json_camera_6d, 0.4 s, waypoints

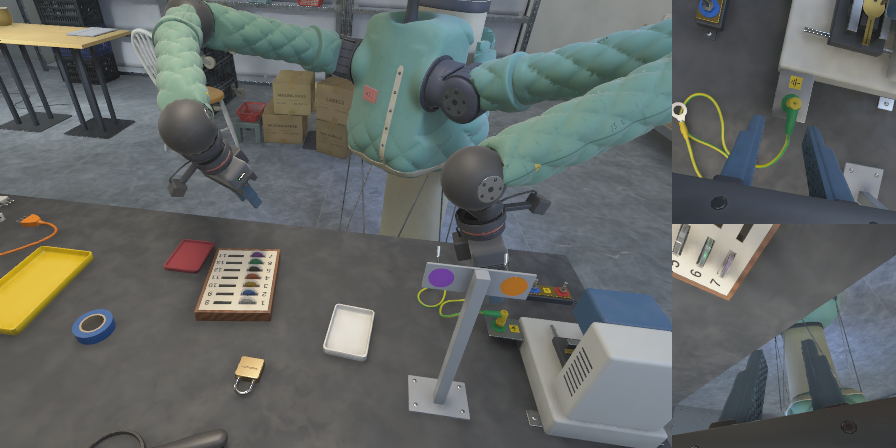R -179 -54 786, 28 49 83, -78 -39 50, 31. L 259 102 631, 33 79 51, -13 57 -81, 34. Camera 560, 4 -81 -58
{"right": {"position": [-0.179, -0.054, 0.786], "rotation": [-0.566, 0.780, -0.268, -0.775, -0.392, 0.496], "gripper": 0.031}, "left": {"position": [0.259, 0.102, 0.631], "rotation": [0.933, -0.202, -0.299, -0.135, 0.574, -0.808], "gripper": 0.034}}

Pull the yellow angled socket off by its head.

{"right": {"position": [-0.179, -0.054, 0.786], "rotation": [-0.566, 0.780, -0.268, -0.775, -0.392, 0.496], "gripper": 0.031}, "left": {"position": [0.285, 0.162, 0.656], "rotation": [0.931, -0.206, -0.302, -0.135, 0.575, -0.807], "gripper": 0.034}}
